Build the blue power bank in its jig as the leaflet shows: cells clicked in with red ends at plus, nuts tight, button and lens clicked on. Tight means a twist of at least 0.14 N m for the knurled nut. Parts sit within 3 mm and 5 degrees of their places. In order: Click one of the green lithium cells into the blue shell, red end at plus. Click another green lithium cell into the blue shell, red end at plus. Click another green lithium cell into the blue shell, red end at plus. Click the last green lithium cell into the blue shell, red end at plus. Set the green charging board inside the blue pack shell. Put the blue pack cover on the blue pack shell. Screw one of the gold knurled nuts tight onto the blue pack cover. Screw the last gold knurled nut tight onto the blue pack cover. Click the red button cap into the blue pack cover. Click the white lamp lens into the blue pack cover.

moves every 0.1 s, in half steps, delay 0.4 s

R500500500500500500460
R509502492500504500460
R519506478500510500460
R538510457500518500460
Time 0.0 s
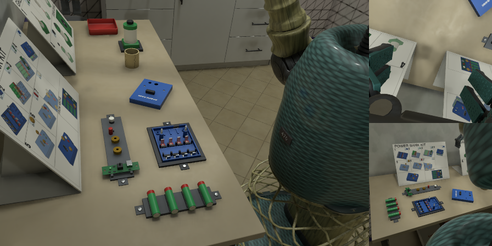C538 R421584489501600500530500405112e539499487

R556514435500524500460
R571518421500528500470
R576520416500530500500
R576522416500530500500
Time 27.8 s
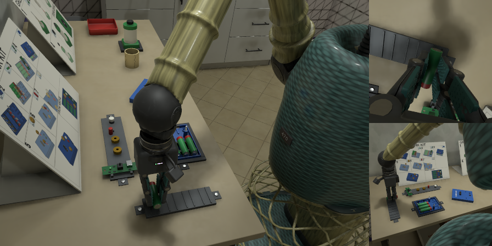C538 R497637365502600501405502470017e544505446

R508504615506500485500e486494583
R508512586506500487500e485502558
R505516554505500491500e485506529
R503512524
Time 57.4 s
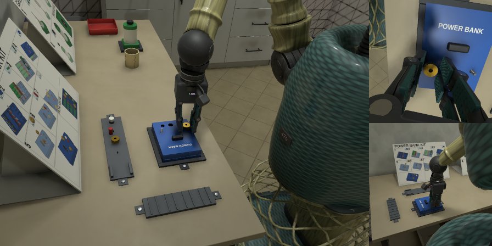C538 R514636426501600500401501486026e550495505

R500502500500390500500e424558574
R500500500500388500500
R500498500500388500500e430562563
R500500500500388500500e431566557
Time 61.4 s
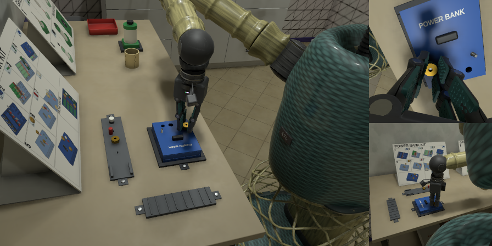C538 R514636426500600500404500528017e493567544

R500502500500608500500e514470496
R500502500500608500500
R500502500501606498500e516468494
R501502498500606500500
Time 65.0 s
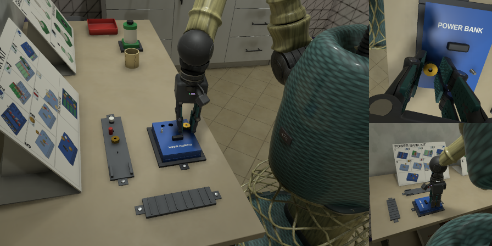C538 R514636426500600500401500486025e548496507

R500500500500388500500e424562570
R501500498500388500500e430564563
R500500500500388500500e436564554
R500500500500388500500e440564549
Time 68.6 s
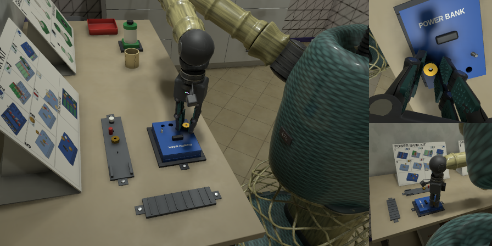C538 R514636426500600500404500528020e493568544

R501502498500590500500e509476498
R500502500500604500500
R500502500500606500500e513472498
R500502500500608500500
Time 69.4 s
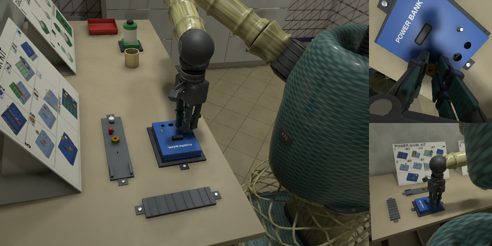C538 R514636426500600500458500591017e497560544

R500502500501608498500e517466492
R500502500500606500500
R500502500500606500500e519462491
R500502500500608500500
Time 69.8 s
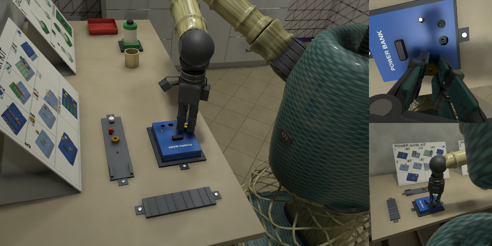C538 R514636426500600500526500596016e499554543

R500502500500608500500e522460488
R502502501501608498500
R502502501501610498500e528454483
R502502501502612501500e531452480
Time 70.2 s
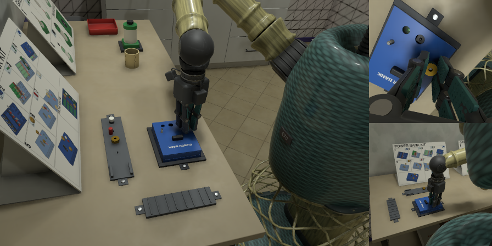C538 R514636426500600500592500540016e505544541

R500502500502614501500
R500502500500612500500e537446473
R501502498500612500500
R501502498500614500500e543442467
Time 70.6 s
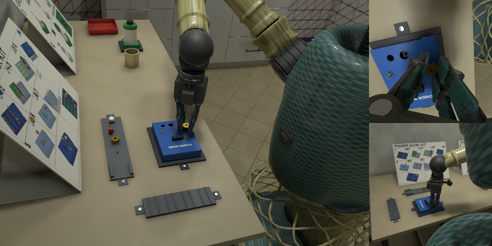C538 R514636426500600500596500471016e509537539

R502502499500614500500
R500502500501612498500e550440458
R500502500502612499500e551440452
R500502500502614501500e559438446
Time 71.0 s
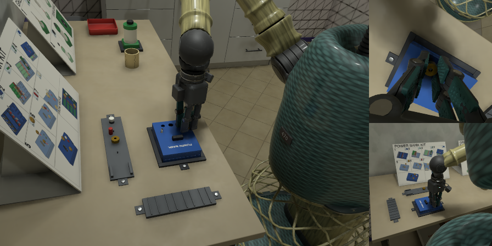C538 R514636426500600500533500406016e519522532

R500502500502612501500
R500502500502612501500e570436431
R501502498502612501500e572440425
R500502500500588500500
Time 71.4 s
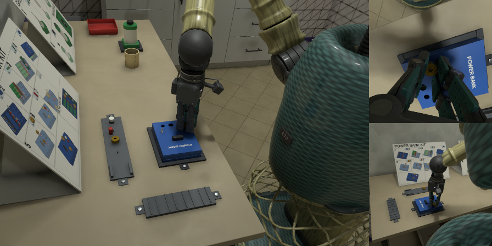C538 R514636426501600500461500408016e528513526

R500502500500544500500
hold
hold
hold
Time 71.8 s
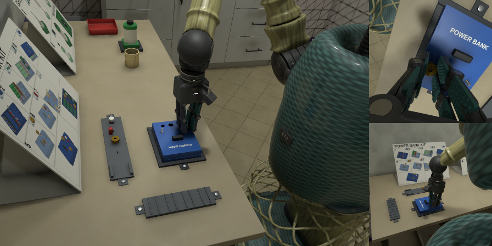C538 R514636426501600500406501467016e542500513

R501502498502498501510
R501502498502498501509
hold
hold
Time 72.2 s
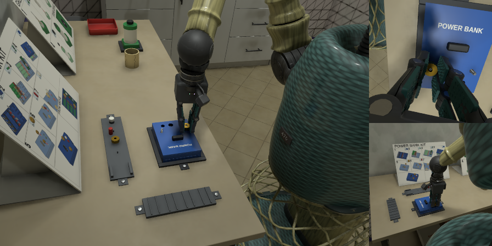C538 R514636426501600500401501486016e546497509

R500500500500474500500e481514524
R500500500500430500500e449536554
R499500502500400500500
R499500502500390500500e428560569
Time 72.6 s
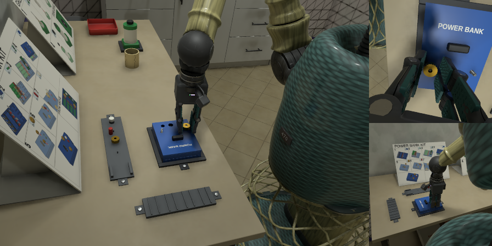C538 R514636426500600501401501486026e546497508

R502500499500388500500
R500500500500388500500e433566558
R500500500500388500500
R501500498500386500500e442566543
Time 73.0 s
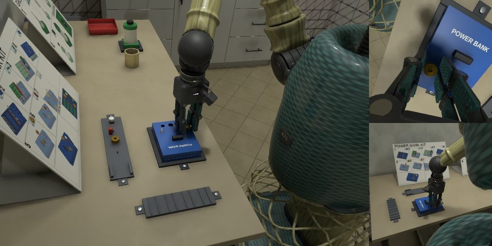C538 R514636426500600501422500437026e534506520

R501500498500388500500
R500502500500388500500e453562532
R500500500500388500500
R501500498501386498500e459558526
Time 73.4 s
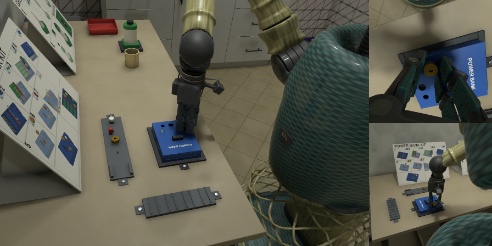C538 R514636426500600500484500401026e524516529

R501500498500386500500
R500502500500388500500e465552519
R502500501500390500500e466552515
R500500500500392500500
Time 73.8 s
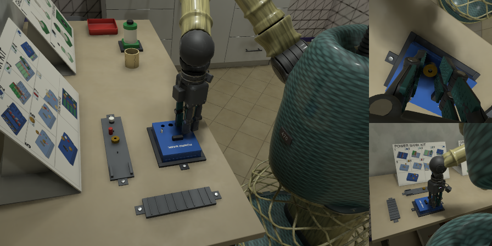C538 R514636426500600500563500422026e514529536

R501500498500392500500e476544510
R501500498500392500500
R500500500500392500500e477542508
R500500500500394500500
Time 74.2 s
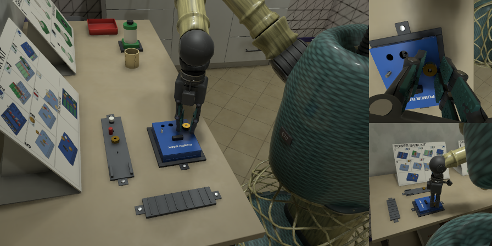C538 R514636426500600500600500494026e507541540

R502500499500394500500e479540507
R500500500500392500500
R500500500500392500500e482538505
R501500498500392500500
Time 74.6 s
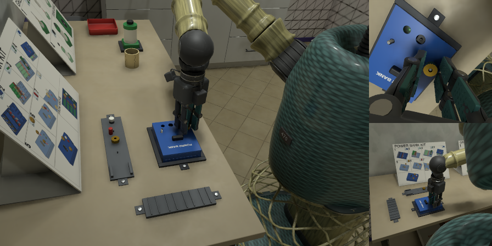C538 R514636426500600500574500568026e502550542

R501502498500392500500e484534504
R500500500500394500500
R500500500500394500500e485534502
R500498500500392500500
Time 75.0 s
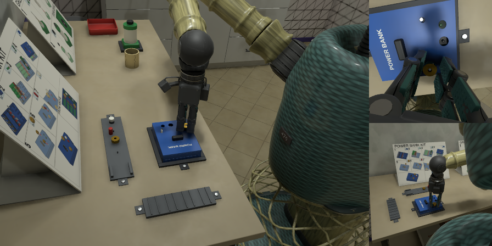C538 R514636426500600500503500600026e498558543

R500500500500396500500e487534502
R502500501500428500500
hold
R501500498500494500500
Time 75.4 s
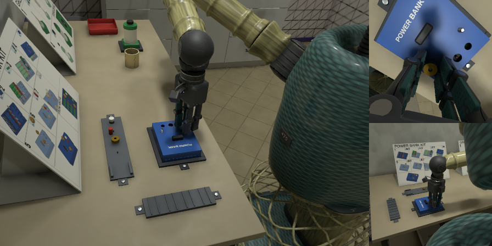C538 R514636426500600500431500572026e495564544

hold
hold
R500500500500502500474
hold
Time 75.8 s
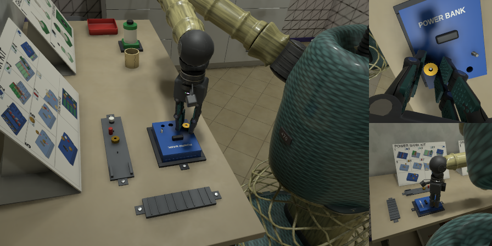C538 R514636426500600500404500528026e493569544

hold
hold
R502500501500502500500
R502500501500534500500
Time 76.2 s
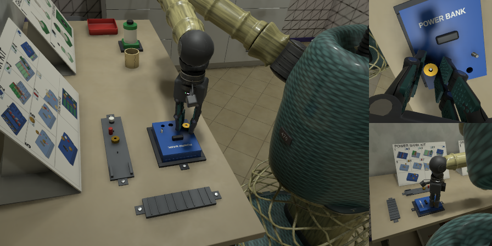C538 R514636426500600500404500528023e493569544

R502500499500576500500e507480498
R501502498500602500500
R500502500500608500500e513468498
R500502500500608500500
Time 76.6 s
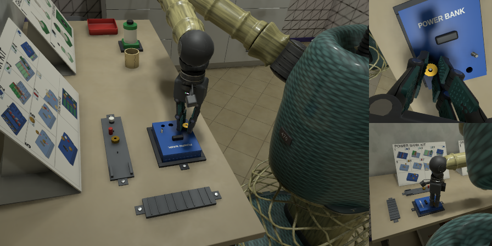C538 R514636426500600500404500529017e493569544

R500502500500608500500e513470498
R500502500500606500500
R500502500500606500500e514470496
R500502500500606500500
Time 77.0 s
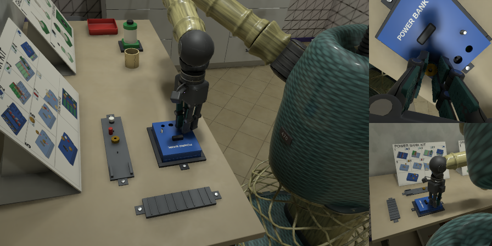C538 R514636426500600500442500581017e495563544

R500502500501608498500e516466494
R500502500500608500500
R500502500500606500500e519464493
R500502500500606500500
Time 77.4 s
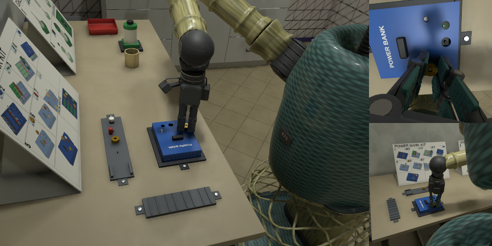C538 R514636426500600500517500599017e498556543

R500502500500608500500e522460490
R500502500500612500500
R500502500500612500500e527456487
R500502500500612500500
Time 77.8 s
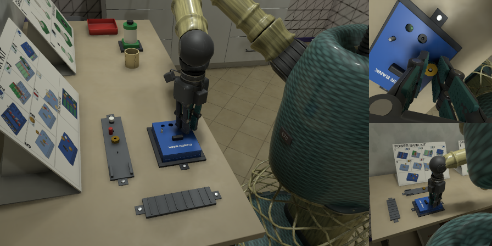C538 R514636426500600500582500557017e502548542

R500502500501612498500e530452482
R500502500502610499500e529452479
R500502500502612501500e533450474
R502502501500612500500
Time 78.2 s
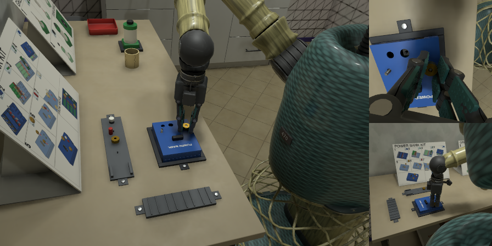C538 R514636426500600500598500479017e508539540

R502502501500612500500e545440467
R502502501500612500500e548440464
R500502500500612500500e550440458
R501502498502612501500
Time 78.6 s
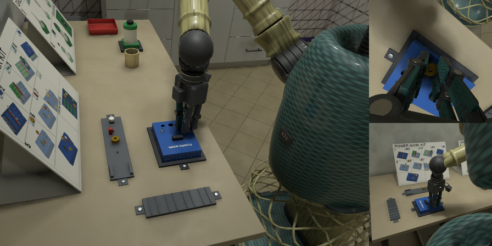C538 R514636426500600500551500414017e514529535

R501502498502612501500e560436444
R502502499502612501500
R500502500501610498500e567440434
R500502500500598500500e560450438
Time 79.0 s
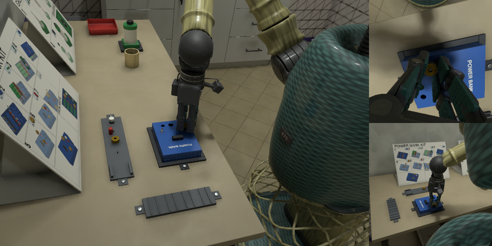C538 R514636426500600500471500404017e524516529

R500502500502558501500
hold
hold
R500502500500498500510
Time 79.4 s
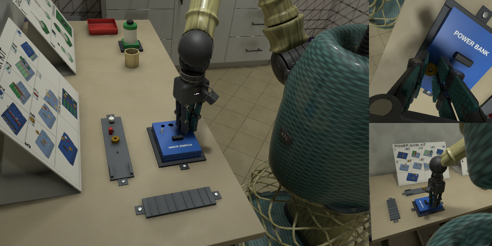C538 R514636426500600500410500457017e538503516

R500502500500498500508
hold
hold
hold
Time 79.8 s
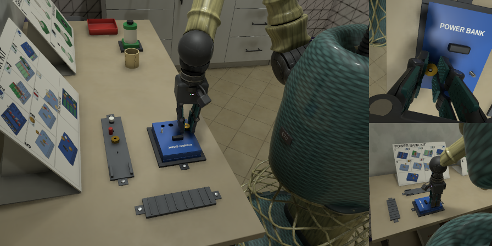C538 R514636426500600500402500481017e543499512

R501500498500470500500
R501500498500430500500e454536543
R500500500500406500500e437552559
R499500502500398500500e435558558
